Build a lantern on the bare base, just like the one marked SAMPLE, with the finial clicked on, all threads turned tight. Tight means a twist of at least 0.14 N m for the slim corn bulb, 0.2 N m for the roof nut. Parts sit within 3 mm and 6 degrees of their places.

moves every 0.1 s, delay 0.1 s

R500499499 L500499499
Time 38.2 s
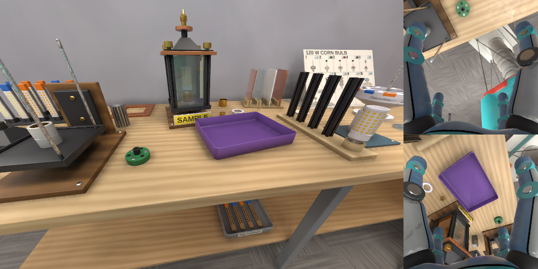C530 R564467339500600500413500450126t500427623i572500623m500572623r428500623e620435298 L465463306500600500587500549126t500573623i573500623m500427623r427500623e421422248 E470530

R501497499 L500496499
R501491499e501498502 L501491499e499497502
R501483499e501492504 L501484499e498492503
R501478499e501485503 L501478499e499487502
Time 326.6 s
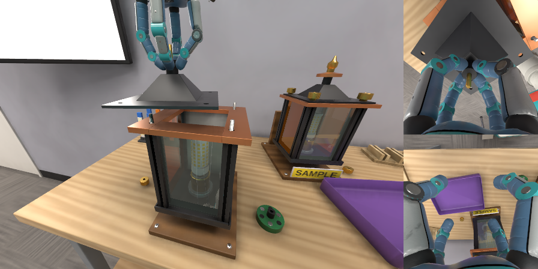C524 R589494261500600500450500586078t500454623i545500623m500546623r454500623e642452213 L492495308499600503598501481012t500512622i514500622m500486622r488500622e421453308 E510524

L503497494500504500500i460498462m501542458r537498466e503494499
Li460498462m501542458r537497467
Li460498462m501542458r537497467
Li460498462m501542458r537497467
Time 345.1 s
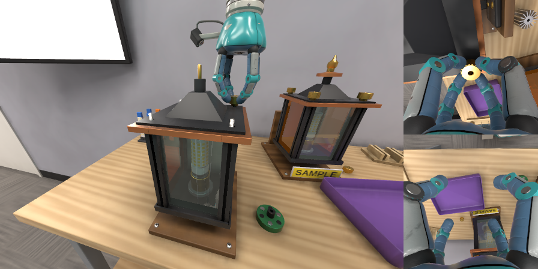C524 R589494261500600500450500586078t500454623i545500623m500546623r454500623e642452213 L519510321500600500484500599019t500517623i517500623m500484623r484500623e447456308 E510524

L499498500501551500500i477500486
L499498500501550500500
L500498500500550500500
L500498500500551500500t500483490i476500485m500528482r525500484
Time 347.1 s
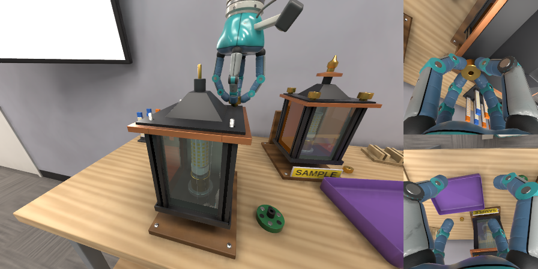C524 R589494261500600500450500586078t500454623i545500623m500546623r454500623e642452213 L519510321500600500445500416018t500516622i516500622m500485623r484500623e447463309 E510524

L500498499500538500500t500501500i499500500m500501500r501500500
L500498499500526500500t500501500i501500500m500499500r499500500
Lt500502500i502500500m500498500r498500500
Lt500503499i503500499m500497499r497500499
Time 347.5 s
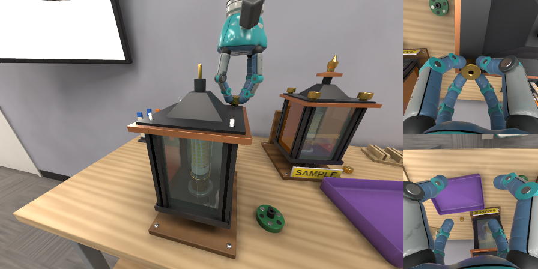C524 R589494261500600500450500586078t500454623i545500623m500546623r454500623e642452213 L519510321500600500417500444024t500519623i519500623m500482624r482500623e447463309 E510524

L499499499500500501500t500508500i507500499m500490499r492500499
Li507500500
L500499499500500500500t500504501m500493500
Lm500498500
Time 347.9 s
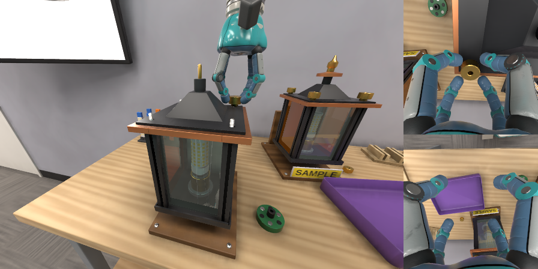C524 R589494261500600500450500586078t500454623i545500623m500546623r454500623e642452213 L519510321500600500417500444039t500526623i525500623m500474623r475500622e447463309 E510524

L500498500500490500500
L500498500500476500500r499500501
L500498499500464500500
L500498499500455500500
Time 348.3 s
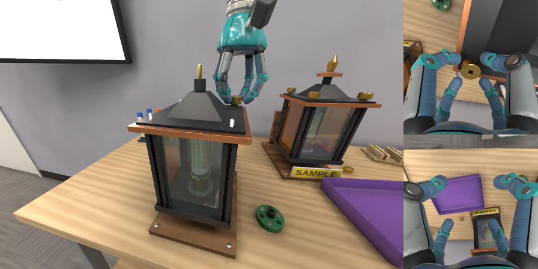C524 R589494261500600500450500586078t500454623i545500623m500546623r454500623e642452213 L519510321500600500440499420038t500526623i526500623m500474623r473500623e447463309 E510524

L500497499501451500500
L500497499501450500500
L500498499500450499500
L500498499500449499500
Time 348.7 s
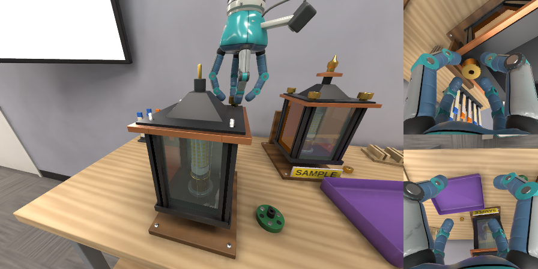C524 R589494261500600500450500586078t500454623i545500623m500546623r454500623e642452213 L519509321500600500511500401038t500526623i526500623m500474623r473500623e447461309 E510524

L500498499500448500500
L500498499500450500500
L500499499501450500500
L500499499501449500500
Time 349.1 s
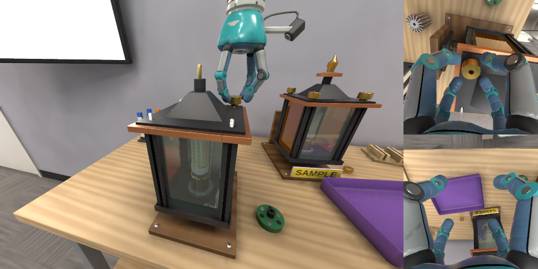C524 R589494261500600500450500586078t500454623i545500623m500546623r454500623e642452213 L519509321500600500578500437038t500526623i526500623m500474623r473500623e447460308 E510524

L500499498500449500500
L500499499500449500500
L500498499500449500500
L500498499500449500500
